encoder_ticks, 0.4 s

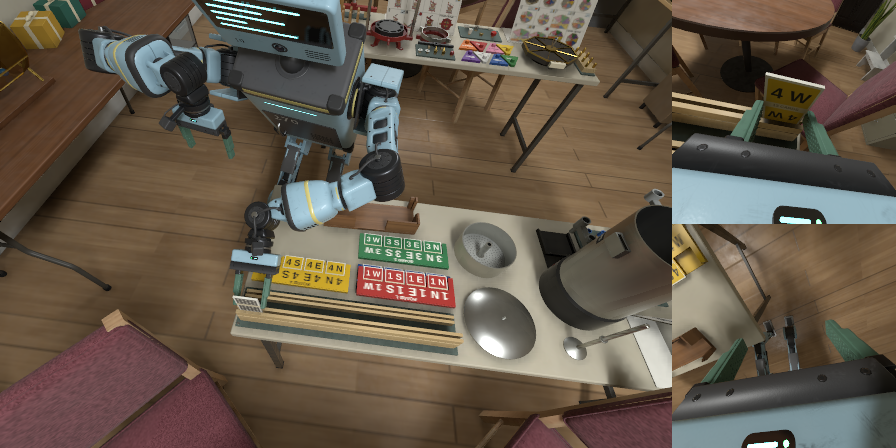R joints 151 38 -88 117 -63 97 -99, 409 -140 242, 0 0 -100, 0 -100 0, 110. L joints 133 18 -114 88 35 -69 102, 726 110 103, 85 16 -51, 19 -98 0, 56. Torso joints 290. Base. Camera 923 343 833, -55 -12 -83, -30 95 6
3763,2485,1052,3378,1332,3152,917,110,3562,2253,753,3047,2451,1261,3211,56,290,0,0,2048

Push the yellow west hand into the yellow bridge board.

3761,2486,1051,3380,1330,3150,918,110,3617,2267,775,3094,2516,1224,3188,48,291,0,0,2048
